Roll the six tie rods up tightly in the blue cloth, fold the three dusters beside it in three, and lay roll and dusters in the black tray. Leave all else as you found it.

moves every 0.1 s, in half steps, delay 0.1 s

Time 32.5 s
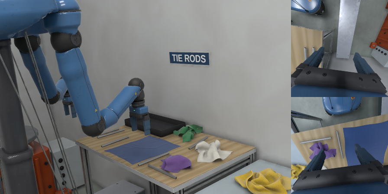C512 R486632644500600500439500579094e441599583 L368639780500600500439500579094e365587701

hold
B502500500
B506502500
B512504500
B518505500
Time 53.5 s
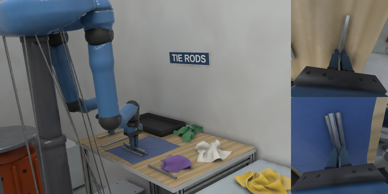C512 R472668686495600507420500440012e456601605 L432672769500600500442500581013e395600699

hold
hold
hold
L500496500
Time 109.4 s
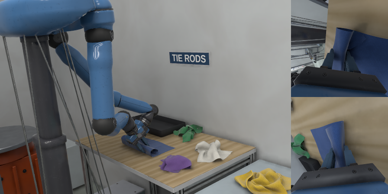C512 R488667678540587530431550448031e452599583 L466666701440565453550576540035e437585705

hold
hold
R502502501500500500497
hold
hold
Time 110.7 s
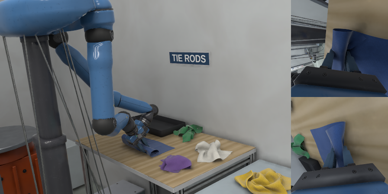C512 R488667678540586531431550448024e452599583 L466666701440565454550576541036e437585705

R501502503
R501502503500500500504
hold
hold
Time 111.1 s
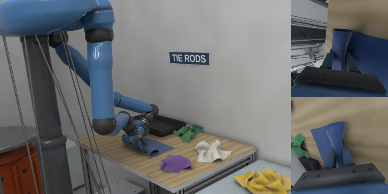C512 R488667678540586531431550448024e452599583 L466666701440565454550576541036e437585705

hold
hold
hold
L497496497495504498510
L497496497495504498504
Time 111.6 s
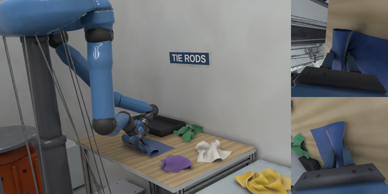C512 R488667678540586531431550448024e452599583 L466666701440565454550576541036e437585705

hold
hold
hold
L500500500
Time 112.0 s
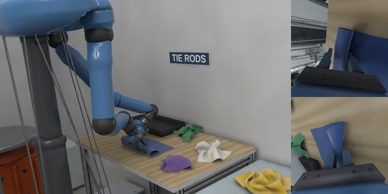C512 R488667678540586531431550448023e452599584 L465665700440565453551576539041e437586705

hold
hold
L504496502502500495506
L508490506510500487500
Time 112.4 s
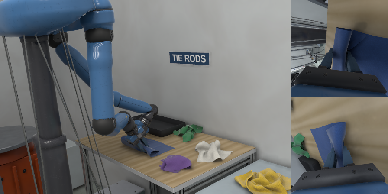C512 R488667678540586530431550448023e452599584 L466666701440565453552576539040e437585705

L508490506515500481514
L504494502518500475500
L500496500520500474507
L500498500520500474500
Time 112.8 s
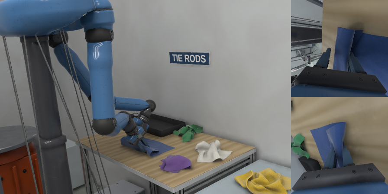C512 R488668679540586530431550448023e452599584 L467664702450577461562564547055e425593700

L502498501520500474504
L501496503520500474500
L502496501520502474504
L500496500520500474500
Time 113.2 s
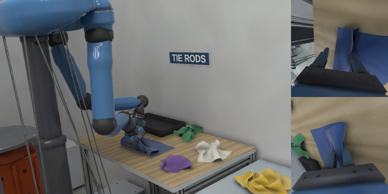C512 R488668679540586530431550448022e452599584 L467663702467591475572542555066e411598695

L500496500520500474500
L500494500520500474500
L500490500518500473500
L498490499518500473500
